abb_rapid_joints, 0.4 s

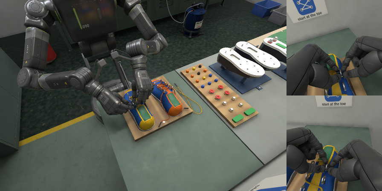R joints 58 28 -53 94 41 -50 70, 605 -8 101, 11 67 -73, 99 -4 11, 0, tips 15 40 125, 16 55 125, 7 44 66, -10 41 59, -21 40 53. L joints 54 17 -43 98 22 -74 61, 605 19 110, 20 -41 -89, -98 -10 -18, 0, tips 14 -35 125, 16 -56 125, 6 -43 72, -10 -40 62, -22 -40 55. Torso joints 238. Base. Camera 934 -85 604, -56 24 -80, 44 90 -4
T_ROB_R: MoveAbsJ [58.1,27.6,-53.0,94.4,41.5,-50.4,69.5], vmax, fine, tool0;
T_ROB_R: g_MoveTo 0.0;
T_ROB_R: Set_thumb [14.5,39.7,124.7];
T_ROB_R: Set_index [16.4,55.3,125.3];
T_ROB_R: Set_middle [6.7,43.5,65.7];
T_ROB_R: Set_ring [-10.1,40.8,58.7];
T_ROB_R: Set_little [-21.3,40.1,53.3];
T_ROB_L: MoveAbsJ [54.5,16.8,-43.0,97.9,22.3,-74.4,61.2], vmax, fine, tool0;
T_ROB_L: g_MoveTo 0.3;
T_ROB_L: Set_thumb [14.1,-34.6,124.6];
T_ROB_L: Set_index [16.0,-56.5,125.3];
T_ROB_L: Set_middle [6.1,-43.3,71.9];
T_ROB_L: Set_ring [-9.7,-40.3,61.9];
T_ROB_L: Set_little [-21.5,-40.4,55.2];
Set_torso [238.0];
Set_base [0.0,0.0,0.0];

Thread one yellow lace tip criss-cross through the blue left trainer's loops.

T_ROB_R: MoveAbsJ [58.8,27.0,-54.2,96.6,34.3,-55.4,72.4], vmax, fine, tool0;
T_ROB_R: Set_thumb [15.7,47.4,122.6];
T_ROB_R: Set_index [17.1,49.2,123.1];
T_ROB_R: Set_middle [6.6,43.5,65.5];
T_ROB_R: Set_ring [-10.4,41.1,58.5];
T_ROB_R: Set_little [-20.7,40.0,53.2];
T_ROB_L: MoveAbsJ [55.5,18.3,-41.3,100.3,24.7,-77.0,60.6], vmax, fine, tool0;
T_ROB_L: g_MoveTo 4.4;
T_ROB_L: Set_thumb [15.0,-33.2,124.4];
T_ROB_L: Set_index [15.7,-60.4,125.6];
T_ROB_L: Set_middle [6.1,-43.5,74.6];
T_ROB_L: Set_ring [-9.7,-40.3,64.9];
T_ROB_L: Set_little [-21.5,-40.4,57.4];
Set_base [0.0,0.2,0.0];
